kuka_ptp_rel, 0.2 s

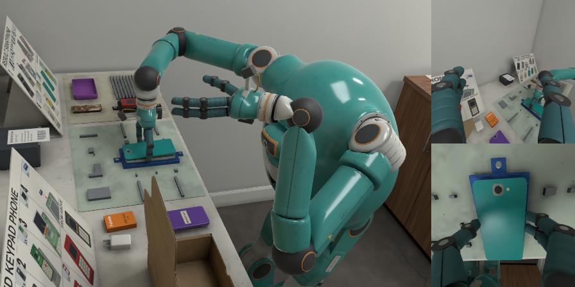R joints 71 81 -50 118 -91 89 -26, 428 -289 37, 0 0 -100, -18 -98 0, 73, tips 0 -47 146, 12 43 145, -12 42 144. L joints 71 29 9 136 -121 87 -71, 460 61 402, 63 -78 -7, -78 -63 1, 126, tips 0 75 145, 12 -74 147, -12 -74 147. Torso joints 436. Base. Camera 876 842 846, -44 -72 -54, -88 47 10

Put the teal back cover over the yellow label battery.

R: PTP_REL {A1 -0.62, A2 0.29, A3 0.11, A4 0.28, A5 -0.34, A6 -0.93, A7 -0.12}
R: GRIP(58.0)
